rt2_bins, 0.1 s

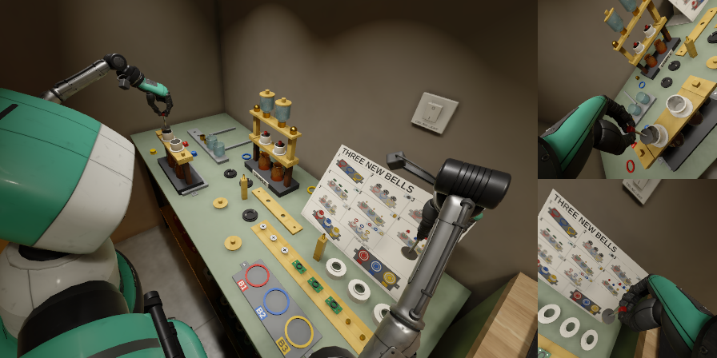R 671 -308 1056, 0 0 -100, 100 7 0, 5, tips 16 35 125, 24 56 126, 6 54 126, -10 43 56, -22 42 51. L 423 602 1035, 5 18 -98, -97 26 0, 4, tips 15 -36 124, 23 -57 125, 6 -53 125, -10 -43 56, -22 -42 51. Base. Camera 201 -364 1443, 49 61 -62, 80 -60 4

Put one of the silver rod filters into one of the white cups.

0 128 128 128 128 128 128 255 128 128 128 128 128 128 128 128 128 128 128 128 128 128 128 128 128 127 122 126 128 255 128 128 128 128 128 128 128 128 128 128 128 128 128 128 128 128 128 128
